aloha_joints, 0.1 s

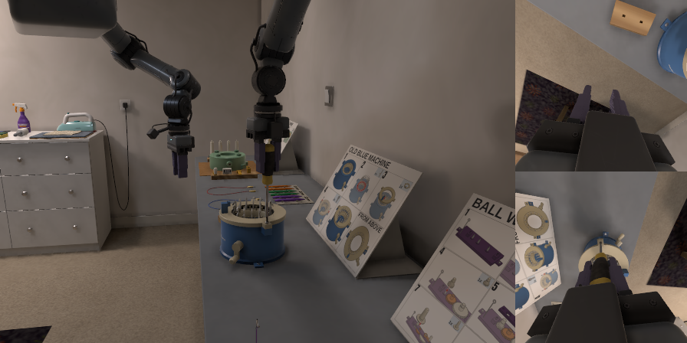R joints 86 29 -119 104 -61 -10 -103, 413 -147 267, 0 0 -100, -100 6 0, 30. L joints 51 48 -92 111 -67 -35 146, 310 215 189, 0 0 -100, 0 -100 0, 36. Torso joints 746. Base. Camera -71 -932 473, 49 84 -23, 87 -50 1
[0.882, 0.840, -1.604, 1.935, -1.177, -0.608, 2.545, 0.38, 1.506, 0.503, -2.070, 1.813, -1.066, -0.179, -1.799, 0.32, 0.746, 0.000, 0.000, 0.000]

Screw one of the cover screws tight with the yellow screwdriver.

[0.885, 0.841, -1.603, 1.940, -1.183, -0.607, 2.551, 0.38, 1.460, 0.530, -2.004, 1.809, -1.110, -0.203, -1.353, 0.00, 0.744, 0.000, 0.000, 0.000]
